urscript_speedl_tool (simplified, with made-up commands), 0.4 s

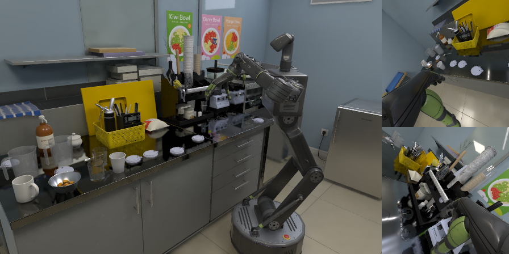R 400 391 2242, -33 94 11, -94 -34 2, 70, tips 15 -12 123, 15 104 124, 6 43 74, -10 40 66, -22 39 59. L 151 317 1364, 0 100 0, 100 0 -2, 96, tips 15 12 123, 21 -106 124, 4 -106 125, -13 -107 122, -28 -104 102. Base. Camera 707, 1 33 94, 100 -2 0

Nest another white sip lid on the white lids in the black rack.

right: speedl(in_tool([0.031, -0.126, 0.067, 0.06, 0.13, -0.65]), a=5)
right: rq_move(64)
right: set_thumb([0.000, 0.000, 0.000])
right: set_index([0.000, 0.000, 0.000])
right: set_middle([0.000, 0.000, 0.000])
right: set_ring([0.000, 0.000, 0.000])
right: set_little([0.000, 0.000, 0.000])
left: speedl(in_tool([0.001, 0.003, -0.001, 0.00, 0.00, 0.00]), a=5)
left: rq_move(0)
left: set_thumb([0.000, 0.000, 0.000])
left: set_index([0.000, 0.000, 0.000])
left: set_middle([0.000, 0.000, 0.000])
left: set_ring([0.000, 0.000, 0.000])
left: set_little([0.000, 0.000, 0.000])
set_base([0.000, 0.000, 0.000])
